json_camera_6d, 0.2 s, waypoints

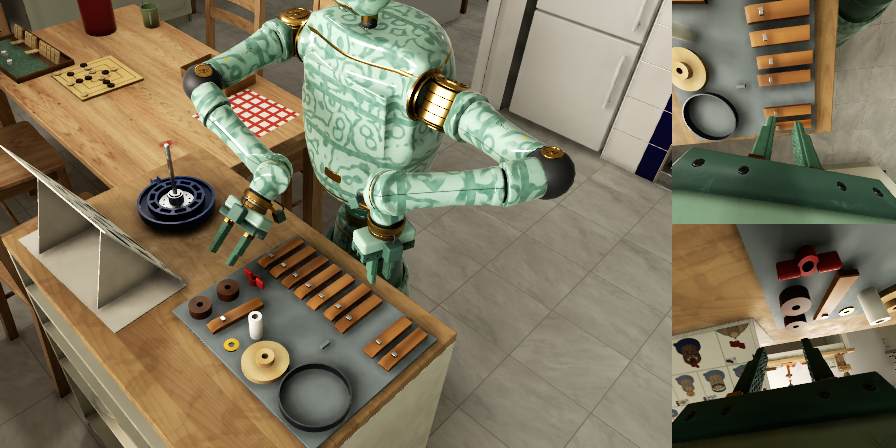R -250 66 1312, -54 84 3, 74 49 -47, 48. L 86 100 1177, -4 74 67, 90 -26 35, 24. Base. Camera 1033, 4 -75 -66
{"right": {"position": [-0.250, 0.066, 1.312], "rotation": [0.407, 0.233, 0.883, 0.737, 0.487, -0.468], "gripper": 0.048}, "left": {"position": [0.086, 0.100, 1.177], "rotation": [-0.430, -0.616, 0.660, 0.902, -0.259, 0.345], "gripper": 0.024}, "base": [0.000, 0.000, 0.000]}

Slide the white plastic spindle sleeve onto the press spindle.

{"right": {"position": [-0.222, 0.097, 1.274], "rotation": [0.312, 0.191, 0.931, 0.848, 0.385, -0.363], "gripper": 0.048}, "left": {"position": [0.086, 0.100, 1.177], "rotation": [-0.429, -0.617, 0.659, 0.902, -0.260, 0.344], "gripper": 0.024}, "base": [0.000, 0.000, 0.000]}
